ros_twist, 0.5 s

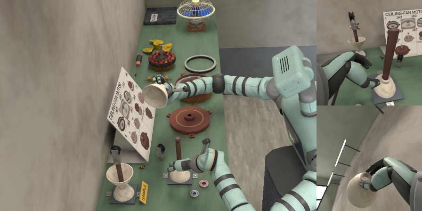R 620 -149 382, 5 97 26, 42 -25 87, 25, tips 14 21 104, 18 58 105, 4 58 105. L 582 -4 106, 4 -64 -76, -100 -6 0, 44, tips 12 -11 104, 18 -67 105, 3 -67 105. Base. Camera 680 1096 1224, -3 -80 -60, -99 9 -8

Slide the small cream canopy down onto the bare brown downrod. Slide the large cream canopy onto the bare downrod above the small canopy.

right_twist: {linear: {x: 0.014, y: 0.053, z: -0.002}, angular: {x: -0.03, y: -0.15, z: 0.10}}
right_gripper: {position: 0.010}
right_thumb: {thumb_x: 0.000, thumb_y: 0.000, thumb_z: 0.000}
right_index: {index_x: 0.000, index_y: 0.000, index_z: 0.000}
right_middle: {middle_x: 0.000, middle_y: 0.000, middle_z: 0.000}
left_twist: {linear: {x: 0.022, y: 0.097, z: 0.197}, angular: {x: -0.67, y: -0.02, z: 0.21}}
left_gripper: {position: 0.044}
left_thumb: {thumb_x: 0.000, thumb_y: 0.000, thumb_z: 0.000}
left_index: {index_x: 0.000, index_y: 0.000, index_z: 0.000}
left_middle: {middle_x: 0.000, middle_y: 0.000, middle_z: 0.000}
cmd_vel: {linear: {x: 0.000, y: 0.000}, angular: {z: -0.002}}
